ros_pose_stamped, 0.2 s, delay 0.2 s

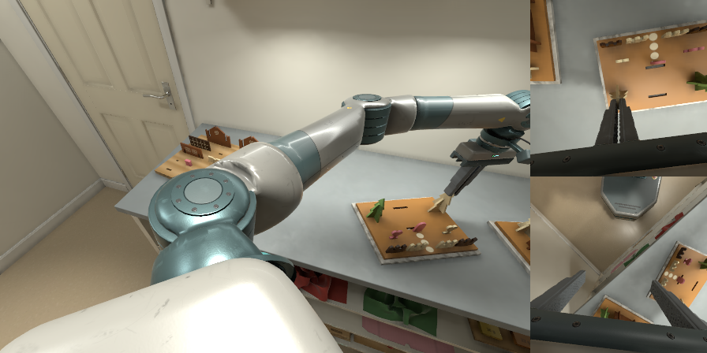R 601 -25 300, 0 0 -100, 0 100 0, 128. L 773 296 121, 0 0 -100, -96 27 0, 5. Base. Head 69 43. Camera 87 79 603, 26 68 -68, 93 -36 0
right_pose: {position: {x: 0.6008, y: -0.0249, z: 0.3000}, orientation: {x: -0.001, y: -1.000, z: 0.000, w: 0.001}}
right_gripper: {position: 0.1280}
left_pose: {position: {x: 0.7734, y: 0.2957, z: 0.1212}, orientation: {x: 0.604, y: -0.797, z: -0.001, w: 0.001}}
left_gripper: {position: 0.0047}
base: {forward: 0.0000, left: 0.0000, turn_left: 0.000}
head: {pan: 1.205, tilt: 0.751}

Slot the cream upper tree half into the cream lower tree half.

right_pose: {position: {x: 0.6006, y: -0.0247, z: 0.3001}, orientation: {x: -0.001, y: -1.000, z: 0.000, w: 0.000}}
left_pose: {position: {x: 0.7733, y: 0.2954, z: 0.1088}, orientation: {x: 0.604, y: -0.797, z: -0.001, w: 0.000}}
left_gripper: {position: 0.0000}
base: {forward: 0.0001, left: -0.0001, turn_left: 0.000}
